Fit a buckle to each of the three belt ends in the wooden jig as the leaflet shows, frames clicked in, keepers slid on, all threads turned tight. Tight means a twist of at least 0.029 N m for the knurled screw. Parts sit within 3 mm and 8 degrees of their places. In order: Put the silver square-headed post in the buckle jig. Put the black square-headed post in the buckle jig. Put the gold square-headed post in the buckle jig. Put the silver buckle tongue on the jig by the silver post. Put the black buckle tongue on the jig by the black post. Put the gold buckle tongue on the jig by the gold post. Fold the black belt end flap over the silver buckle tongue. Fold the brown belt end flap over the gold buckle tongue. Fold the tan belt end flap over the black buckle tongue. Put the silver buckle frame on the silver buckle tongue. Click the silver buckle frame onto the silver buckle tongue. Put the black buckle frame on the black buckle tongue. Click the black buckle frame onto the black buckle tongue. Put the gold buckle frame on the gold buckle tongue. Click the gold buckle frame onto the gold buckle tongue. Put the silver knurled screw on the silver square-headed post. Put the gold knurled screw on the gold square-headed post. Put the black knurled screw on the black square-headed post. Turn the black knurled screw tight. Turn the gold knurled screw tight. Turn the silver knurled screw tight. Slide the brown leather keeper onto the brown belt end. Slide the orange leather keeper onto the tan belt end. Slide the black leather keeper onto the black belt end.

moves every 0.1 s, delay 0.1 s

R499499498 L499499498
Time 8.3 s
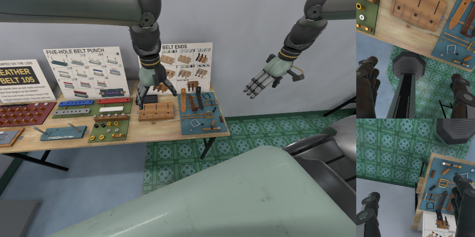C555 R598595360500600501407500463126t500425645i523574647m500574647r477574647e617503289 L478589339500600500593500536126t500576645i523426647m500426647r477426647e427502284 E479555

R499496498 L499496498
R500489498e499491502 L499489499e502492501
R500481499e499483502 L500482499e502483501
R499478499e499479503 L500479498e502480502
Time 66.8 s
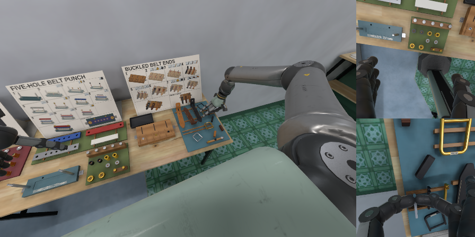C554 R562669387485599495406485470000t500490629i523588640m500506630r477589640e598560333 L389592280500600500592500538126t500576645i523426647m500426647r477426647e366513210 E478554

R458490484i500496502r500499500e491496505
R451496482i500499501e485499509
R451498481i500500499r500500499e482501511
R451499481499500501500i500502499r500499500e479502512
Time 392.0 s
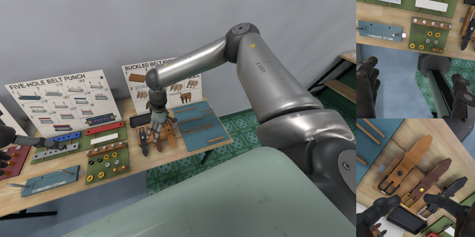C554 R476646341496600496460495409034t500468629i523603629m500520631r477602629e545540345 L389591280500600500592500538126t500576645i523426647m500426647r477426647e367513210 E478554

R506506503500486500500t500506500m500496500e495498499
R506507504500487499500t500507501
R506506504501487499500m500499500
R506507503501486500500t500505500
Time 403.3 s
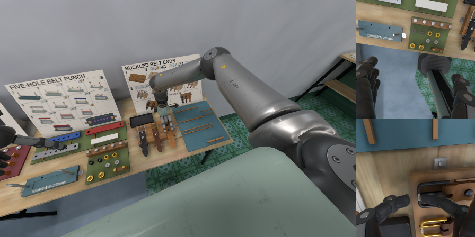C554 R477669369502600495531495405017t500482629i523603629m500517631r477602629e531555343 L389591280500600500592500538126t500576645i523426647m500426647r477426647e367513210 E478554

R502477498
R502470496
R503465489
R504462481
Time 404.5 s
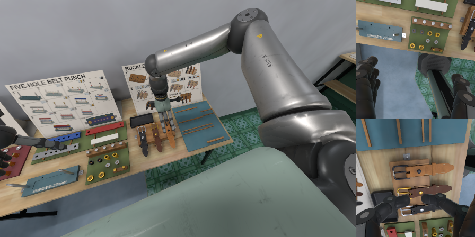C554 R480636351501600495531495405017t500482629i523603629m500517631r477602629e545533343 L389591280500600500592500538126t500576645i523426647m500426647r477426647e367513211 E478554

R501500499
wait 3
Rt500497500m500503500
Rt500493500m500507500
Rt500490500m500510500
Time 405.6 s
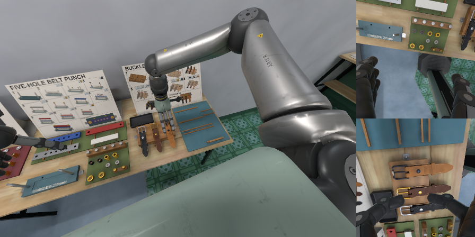C554 R480636351501600495531495405040t500471629i523603629m500528632r477602629e545533343 L389591280500600500592500538126t500576645i523426647m500426647r477426647e367513210 E478554

Rt500487514m500510513
Rt500488511m500511510
Rt500488506m500511505
Rt500489502m500511501
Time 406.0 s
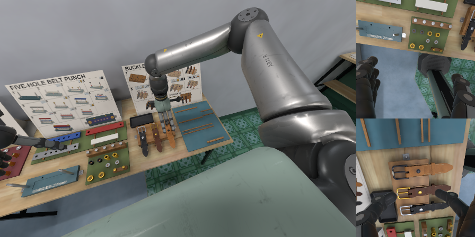C554 R480636351501600495531495405070t500455643i523603629m500543645r477602629e545533343 L389591280500600500592500538126t500576645i523426647m500426647r477426647e367513210 E478554

Rt500488500m500511500
Rt500488500m500512500
Rt500488499m500512500
Rt500488500m500512500
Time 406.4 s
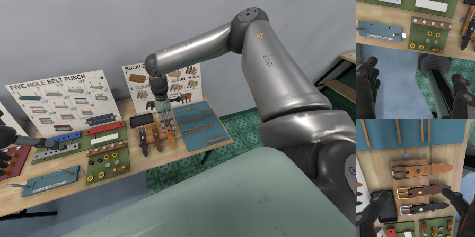C554 R480636351501600495531495405098t500441645i523603629m500557647r477602629e545533343 L389591280500600500592500538126t500576645i523426647m500426647r477426647e367513210 E478554

Rt500490500m500512500
Rt500492501m500510500
hold
Rt500495500
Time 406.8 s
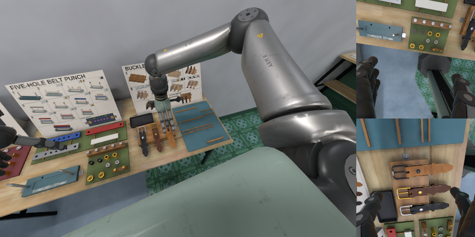C554 R480636351501600495531495405125t500429645i523603629m500572647r477602629e545533343 L389591280500600500592500538126t500576645i523426647m500426647r477426647e367513210 E478554

hold
Rt500498499
hold
hold
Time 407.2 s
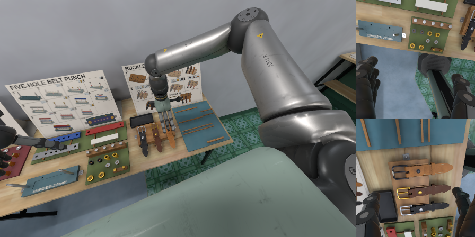C554 R480636351501600495531495405126t500425645i523603629m500574647r477602629e545533343 L389591280500600500592500538126t500576645i523426647m500426647r477426647e367513210 E478554

hold
hold
hold
hold
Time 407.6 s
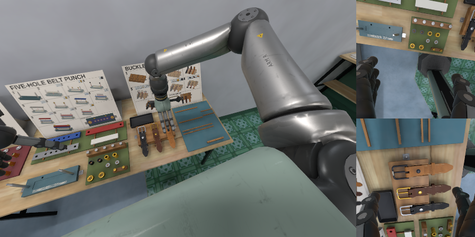C554 R480636351501600495531495405126t500425645i523603629m500574647r477602629e545533343 L389591280500600500592500538126t500576645i523426647m500426647r477426647e367513210 E478554

hold
hold
hold
hold
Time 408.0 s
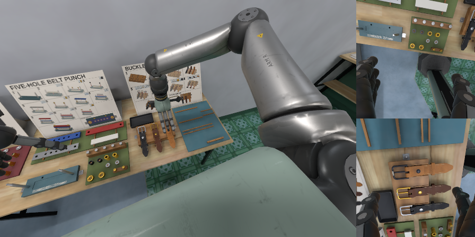C554 R480636351501600495531495405126t500425645i523603629m500574647r477602629e545533343 L389591280500600500592500538126t500576645i523426647m500426647r477426647e367513210 E478554

done
